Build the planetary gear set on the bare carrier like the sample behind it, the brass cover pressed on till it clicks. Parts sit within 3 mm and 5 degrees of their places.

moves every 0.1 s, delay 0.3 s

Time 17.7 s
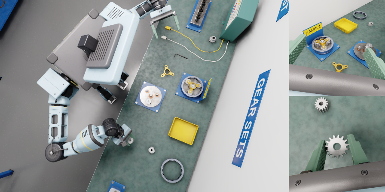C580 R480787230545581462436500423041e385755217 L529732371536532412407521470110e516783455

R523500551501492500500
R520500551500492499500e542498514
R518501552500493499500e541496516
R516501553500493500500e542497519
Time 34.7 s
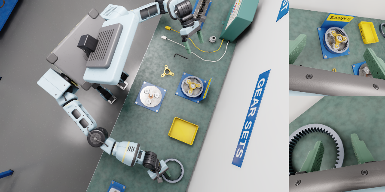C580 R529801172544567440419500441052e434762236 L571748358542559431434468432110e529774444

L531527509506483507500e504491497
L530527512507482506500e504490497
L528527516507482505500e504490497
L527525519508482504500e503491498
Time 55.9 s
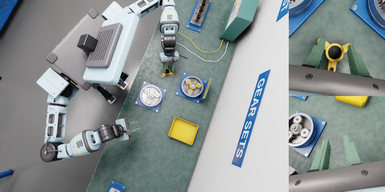C580 R487770249569570518522504403026e378751218 L537797340506581441401500489042e528757450

R465498459500511500500
R466499460500511501500
R470499465500510501500
R478500474500507500500
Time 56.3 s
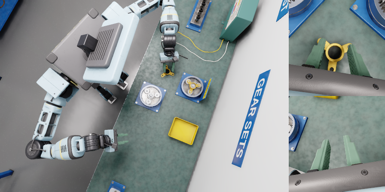C580 R471769232571570506505504400026e359752221 L537797340506581441401500489042e528757449

R487501485500504500500
R495500493
hold
hold
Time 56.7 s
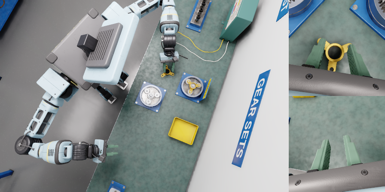C580 R460768218571570497492504400026e346751226 L537797340506581441401500489042e528757449

hold
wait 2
R501500500
hold
hold
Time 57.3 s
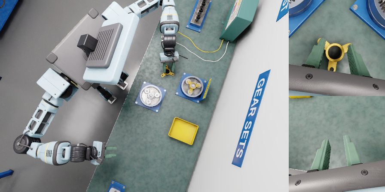C580 R457768215571570496490504401026e345751226 L537797340506581441401500489042e528757449

hold
L499508500500500500524
L499516501
L498521501
L498522501
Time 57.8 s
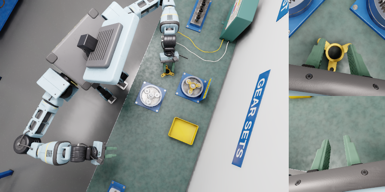C580 R458768215571570496490504401026e345751226 L537797340506581441401500489042e528757449

L498519501
L499514501
L500508501
hold
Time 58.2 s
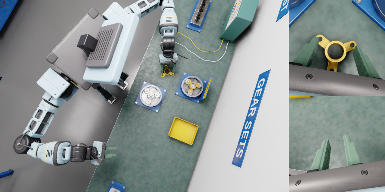C580 R458768215571570496490504401026e345751226 L536805340506581441401500489066e528759450

hold
hold
L500500500501500500460
L500500500500500500460
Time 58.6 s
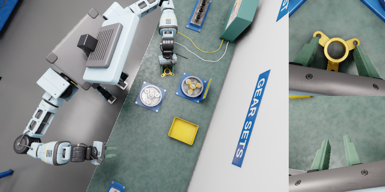C580 R458768215571570496490504401026e345751226 L536809341506581441401500489066e528760450

L500500499500500500460
L500501500500500500460
L500502499500500500490
L500502499500500500490
L500494499500499500490
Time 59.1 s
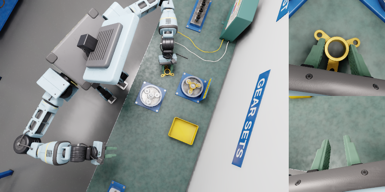C580 R458768215571570496490504401026e345751226 L536809341507581441401500489043e528760450

L500481499500498500500
L500467493500496500500
L498458484500491501500
L494460471500488501500e523498465
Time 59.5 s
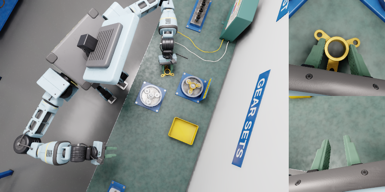C580 R458768215571570496490504401026e345751226 L536809341507581441401500489043e528760450

L489470461500488500500e528500449
L484481455500488500500e528503437
L479489453500487500500e525504431
L473496455500487500500e518503426
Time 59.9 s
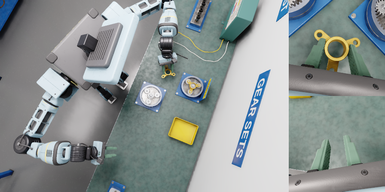C580 R458768215571570495490504401026e345751226 L535793334513581443403499477043e533759442

L469499458500487500500e511502426
L465502461500487500500e505502427
L462505465501488500500e497502426
L467507473500490500500e493503441
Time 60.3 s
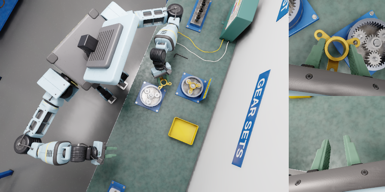C580 R458768215571570495490504401026e346752226 L526787315524581447409500459043e544760414

L477510483500492500500
L488510493
hold
L499501500
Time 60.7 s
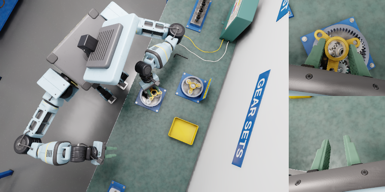C580 R458768215571570495490504401026e345752226 L512789300534581452418500443043e544761384

hold
hold
L500501502500498500500
L499503503500496500500
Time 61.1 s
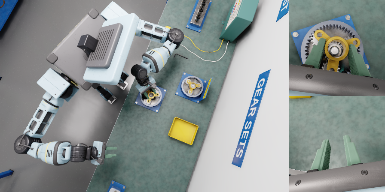C580 R458768215571570496490504401026e345752226 L509792298535581453420500440043e542762379

L499508502
L499512501
L500513500
L500513500
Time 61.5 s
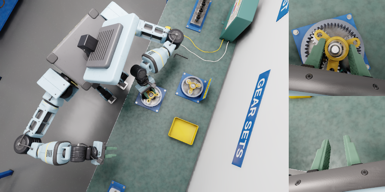C580 R458768215571570496490504401026e345752226 L509792299536581454421500438043e542763378

L499513500
L500513500
L499516500
L499519500
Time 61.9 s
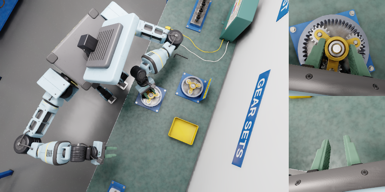C580 R458768215571570496490504401026e345752226 L509797299537580454422500438043e542766379

hold
hold
L499512500
L499504500
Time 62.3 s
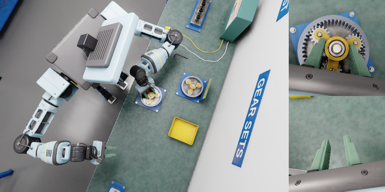C580 R457768216571570495490504401026e345752226 L509798299539579452422500437043e542767380

L499500500
L499497500e501494499
L500496500
hold
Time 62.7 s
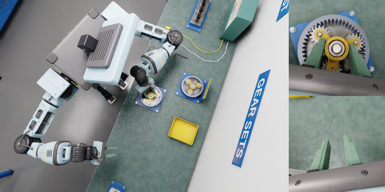C580 R458768215571570496490504401026e345752226 L509798299537580453422500438043e542767379

hold
L500497499499500500525
L500498499
hold
L499499501
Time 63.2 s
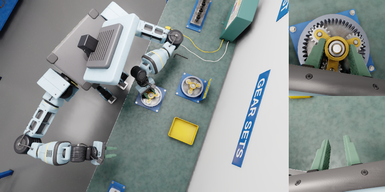C580 R458768215571570496490504401026e345752226 L509798299536581454422500438043e542766379

L500487501
L500472500
L501458502
L504451505
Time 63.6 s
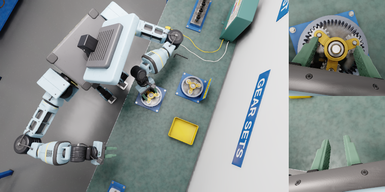C580 R458768215571570496490504401026e345752226 L509797299536581454422500438068e542765379

L510452514e504469513
L517457523e506467529
L523466532e506471544
L525476537e504483550
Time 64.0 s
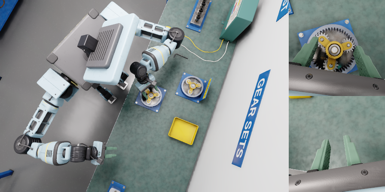C580 R458768215571570496490504401026e345752226 L509783300537581454422500438068e543757378

L521487532
L514494522
L507498510
hold
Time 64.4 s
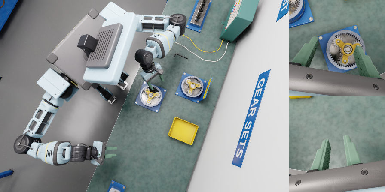C580 R458768215571570496490504401026e345752226 L518766313537581454422500438068e545745395

hold
hold
hold
hold
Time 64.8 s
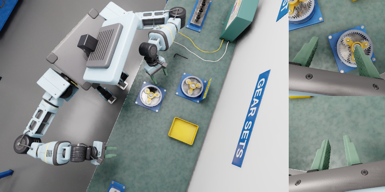C580 R458768215571570496490504401026e345752226 L522764319537581454422500438068e545746403

hold
hold
hold
hold
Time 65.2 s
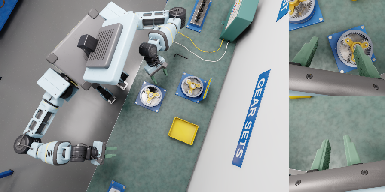C580 R458768215571570496490504401026e345752226 L522764319537581454422500438068e545746403

hold
hold
hold
hold
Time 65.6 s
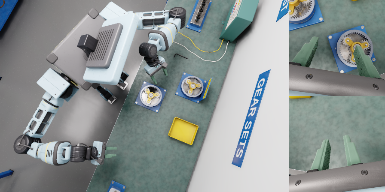C580 R458768215571570496490504401026e345752226 L522764319537581454422500438068e545746403

done
